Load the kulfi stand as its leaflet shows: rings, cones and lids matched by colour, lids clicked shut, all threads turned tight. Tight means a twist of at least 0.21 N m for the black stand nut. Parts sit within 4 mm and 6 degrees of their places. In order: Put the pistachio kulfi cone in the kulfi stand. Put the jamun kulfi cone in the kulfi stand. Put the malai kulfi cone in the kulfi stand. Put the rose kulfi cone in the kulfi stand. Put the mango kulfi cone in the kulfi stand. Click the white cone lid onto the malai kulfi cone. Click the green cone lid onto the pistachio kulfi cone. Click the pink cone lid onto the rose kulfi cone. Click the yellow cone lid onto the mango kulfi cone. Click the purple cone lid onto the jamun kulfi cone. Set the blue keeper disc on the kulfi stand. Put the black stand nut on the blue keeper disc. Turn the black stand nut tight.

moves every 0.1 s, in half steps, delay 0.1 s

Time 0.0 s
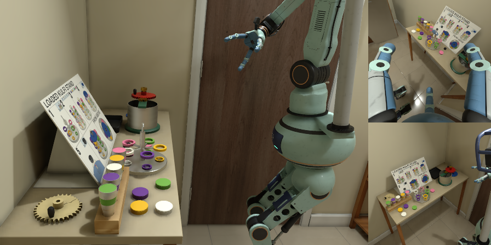C519 R562528559441549436440526576142t500418647i571541647m429541647e632450534

hold
B503502501
B510506504
B521511507
B531517510
B540523513
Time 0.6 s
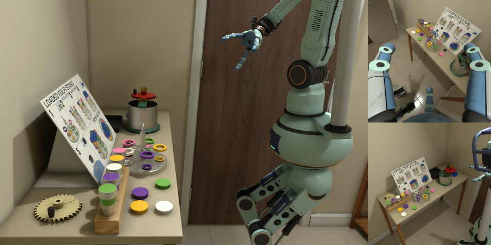C519 R555528554442549435439526574142t500418647i571541647m429541647e624450530

B547527516
B552530518
B555531519
B556532519
B555531519
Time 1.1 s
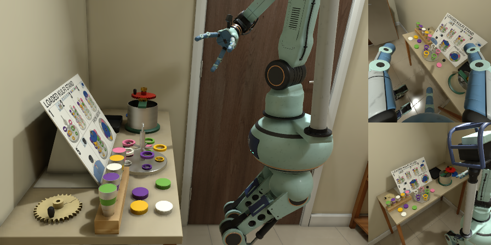C519 R524528535447549431434526570142t500418647i571541647m429541647e596450516

B551529518
B547527516
B540523514
B532518511
B523513508
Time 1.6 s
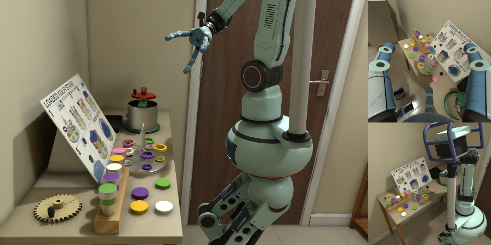C519 R500528516451550428430526566142t500418647i571541647m429541647e573450502

B512507504
hold
hold
hold
hold
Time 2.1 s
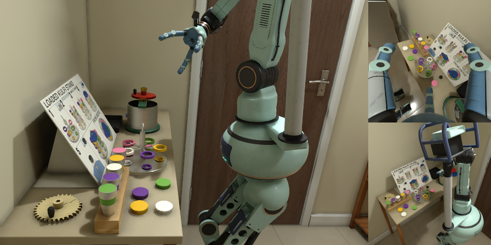C519 R499528514451549428429526566142t500418647i571541647m429541647e571450500

hold
hold
hold
R493504497500498490500t500504500i496498500m504498500
R485508493501494480500t500512500i490494500m510494500
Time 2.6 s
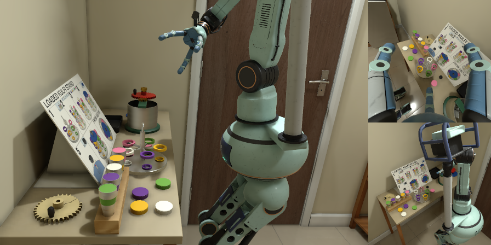C519 R498528514453551428430528565142t500419647i570540647m430540647e571450501

R480512489500492473500i490494500m510494500
R477514489501492467500t500510499i491495499m509495499
R476516487502492464500t500506500i491495500m509495500
R474516487501492463500t500505500i490495500m510495500
R472518485502492464500t500505500i490494500m510494500
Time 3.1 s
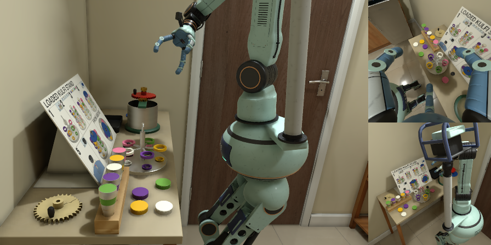C519 R492533511477562425437549560111t500434647i554531647m446531647e564449511

R469520480505492465500t500507500i490494500m510494500
R463524472510494466500t500508500i490494500m510494500
R458528466516496467500t500508500i490494500m510494500
R456528462520496469500t500508500i490494500m510494500
R454530459522498469500t500508500i490494500m510494500
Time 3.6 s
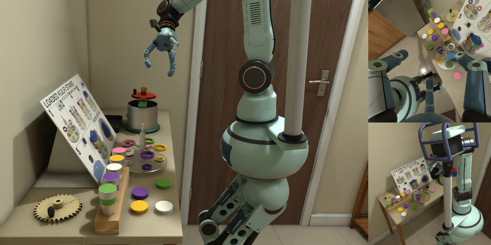C519 R482540503504574433452560564081t500445647i539523647m461523647e550451518

R453532450524500471500t500509500i496497500m504497500
R452534443525500473500t500510500i495497500m505497500
R451536434527502476500t500512500
R450540423529504479500t500502500i495498499m505498499
R451540414531504485500t500512497i483490494m517490494
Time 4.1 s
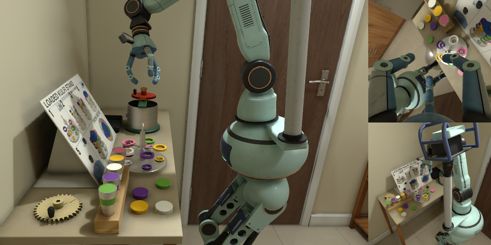C519 R469550487524585453467552579060t500460647i532518647m468518647e531457516

R455538409530506491500t500504499i496498499m504498499
R463534406527508496500t500515497i487492496m513492496
R472532405524508500500t500499502i508505503m492505503
R478532400524508503500
R487530399521508505500t500494502
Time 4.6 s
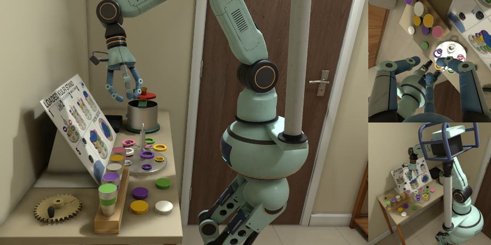C519 R459560462526593476474531592047t500466646i526515646m474515646e518466502

R493528397517508507500
R498526396516510508500i502501500m498501500
R500524397513510511500
R506522398511508512500
R510522397511508512500
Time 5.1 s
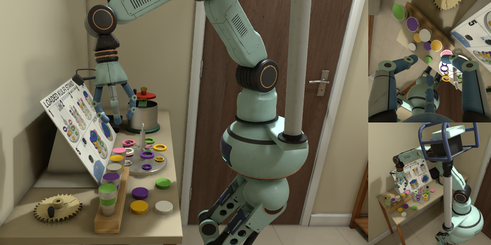C519 R458566437518598488479516597056t500464647i531518647m469518647e514472489

R511522394509510513500
R510522397508510514500
R511524399508508514500
R511532401509508513500
R511540409508508511500
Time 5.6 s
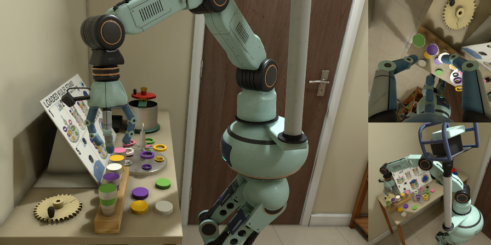C519 R460574406505600498487503599056t500464647i531518647m469518647e514485468

R508546435504506509500
R503544466
R499528488500500503500
R500510497
hold
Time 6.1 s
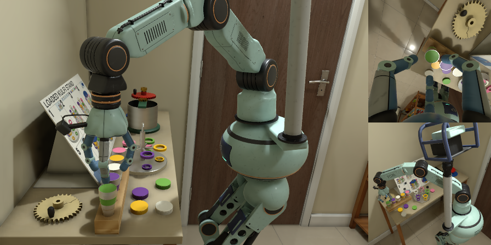C519 R461582397500600500490500599056t500464647i531518647m469518647e514493460

hold
hold
R495516506
R490534510
R493550507
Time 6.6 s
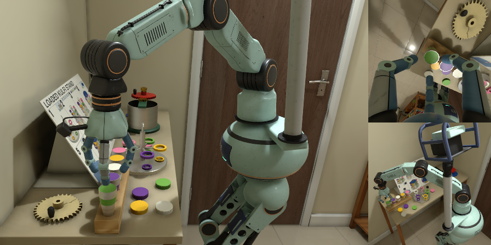C519 R460585398500600500490500599056t500464647i531518647m469518647e513493460

R498556504500502500500
R501548502
R500534500
R500518500
hold
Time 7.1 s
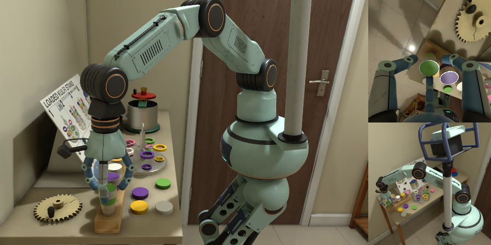C519 R460597398500600500490500600056t500464647i531518647m469518647e511498458

hold
Rt500506500i495497500m505497500
Ri491495500m509495500
Rt500506500i496497500m504497500
Rt500506500i496497500m504497500
Rt500504499i496498499m504498499
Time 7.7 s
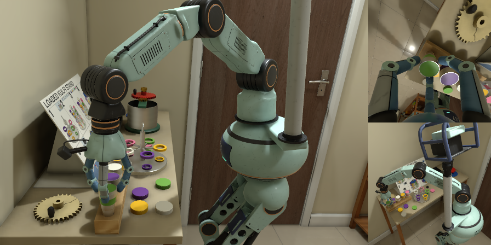C519 R460597398500600500490500600042t500471647i525514647m475514647e511498458

Rt500513495i484491493m516491493
Rt500518492i477487488m523487488
Rt500516493i480489490m520488490
Rt500512495i485491493m516490493
Ri486492494
hold
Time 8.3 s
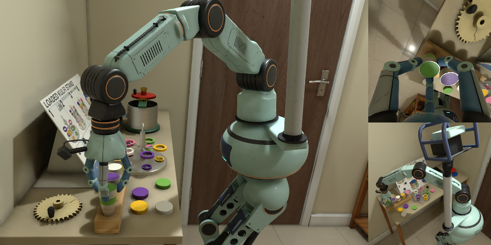C519 R460597398500600500490500600036t500474646i522513646m477513646e511498458

R500494500
R500472500
R500446500
R501418502
R501400509t500514495i483490492m517489492
R503396525500498500500t500516493i481489490m520487490
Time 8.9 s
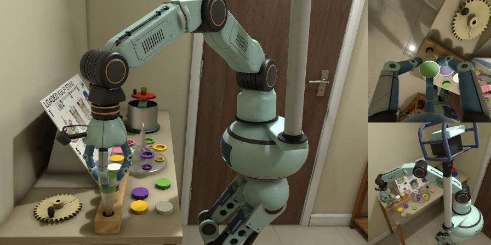C519 R460586398500600500490500600036t500474646i522513646m477513646e513493460

R505402541t500517493i479487489m522486489
R508418563502498499500
R511438581502496499500i479488489m521486489
R511458595500496500500i480489490
R512472604502496499500
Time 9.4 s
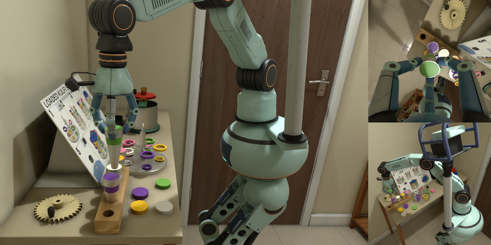C519 R462562412500600500488500599035t500474646i522512646m478513646e519476473

R512482607502496499500t500516493m520487489
R512488607502496499500
R512490607502496499500
R513488608502496499500
R512488607500496500500
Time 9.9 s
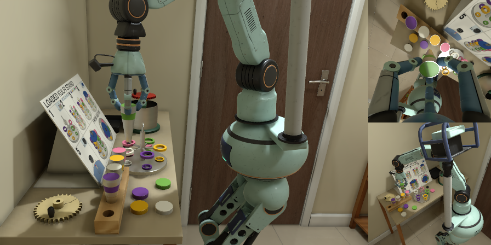C519 R466557444500600499484501599035t500474646i522512646m477513646e530460495

R513490608503496500500
R514490606503496500500
R512490607502496499500
R512494607502496499500
R512500607503496500500i481488491m520487490
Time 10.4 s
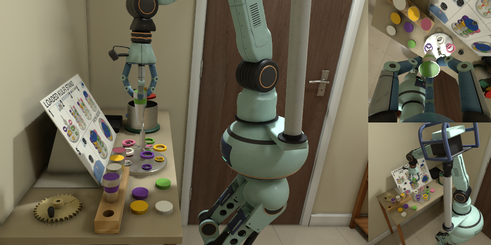C519 R470554473500600499480501598035t500474646i522512646m477513646e541453509

R513518601503496500500
R510542593502496499500
R508568573
R504586551503498500500
R501580526t500515494i482489491m518487491
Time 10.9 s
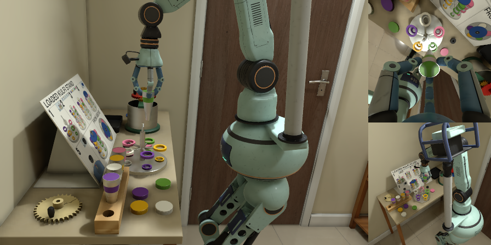C519 R473565497500600499477501597035t500474646i522512646m477513646e541453512

R501562509
R502534503
R501510502i483489491
hold
hold
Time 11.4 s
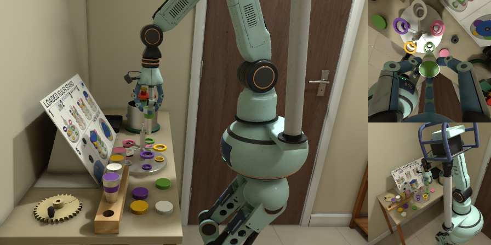C519 R474576499500600500476500597036t500474646i522512646m477512646e536455512

hold
R500530500
R500560503
R500572503
R501568502
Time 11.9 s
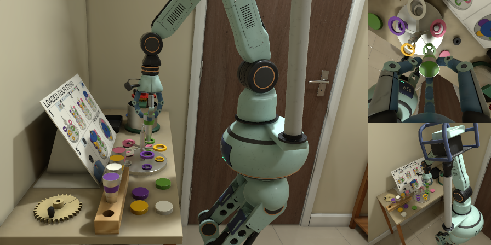C519 R473587500500600500476500597036t500473646i522512646m477512646e529458510

R501552502
R500534500
R500518500
hold
hold
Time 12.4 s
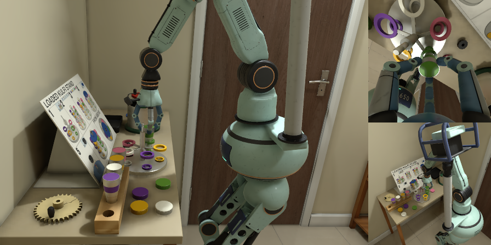C519 R473595500500600500476500597036t500473646i522512646m477512646e523462509

Rt500512496i487491494m514490494
R500498500t500504499i496497498m505497498
Rt500499500i501501500m499501500
R500492500t500497500i503502500m497502500
R500470500t500495500i504502500m496502500
R500446497t500492500i508505500m493504500
R498422484t500494500
R494410467500502500500t500497500m496503500
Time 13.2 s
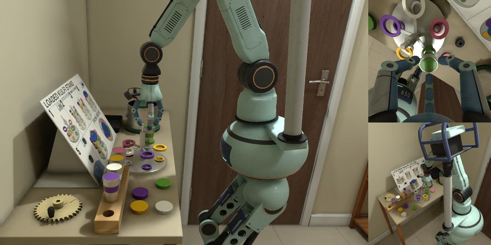C519 R474589500500600500476500597047t500467647i527515646m472515646e528459510

R491422443
R488448418499504498500m500501500
R484478401
R483504397499504498500
R484518394499506498500
